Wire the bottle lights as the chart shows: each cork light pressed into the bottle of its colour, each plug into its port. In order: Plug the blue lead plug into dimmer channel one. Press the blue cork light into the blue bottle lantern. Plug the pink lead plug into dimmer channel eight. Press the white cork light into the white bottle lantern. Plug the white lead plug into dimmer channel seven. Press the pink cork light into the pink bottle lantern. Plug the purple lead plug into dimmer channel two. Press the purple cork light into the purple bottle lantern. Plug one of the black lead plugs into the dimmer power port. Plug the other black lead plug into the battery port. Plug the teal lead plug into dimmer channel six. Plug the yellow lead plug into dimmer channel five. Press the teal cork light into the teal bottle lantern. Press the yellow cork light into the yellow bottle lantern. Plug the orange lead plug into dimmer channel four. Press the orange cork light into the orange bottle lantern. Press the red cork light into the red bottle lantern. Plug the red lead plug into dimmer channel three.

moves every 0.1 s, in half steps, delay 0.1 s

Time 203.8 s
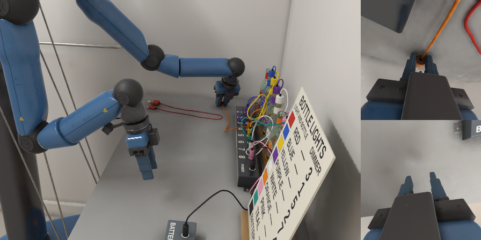C526 R490648478523597497487500401041e409632497 L555666644488587548403500476023e483606610

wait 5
L494472492496496498500
L489442483492492496500
L487420475488490497500
L484408469486490495500
L490406460485492481500
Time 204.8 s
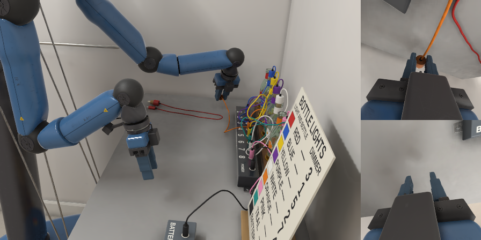C526 R490648478523597497487500401041e409632497 L553653640488590541405501470023e480609609

L495410450486492467500
L502422434482490457500
L510434417478486455500
L515450407472482461500
L517464403466478470500
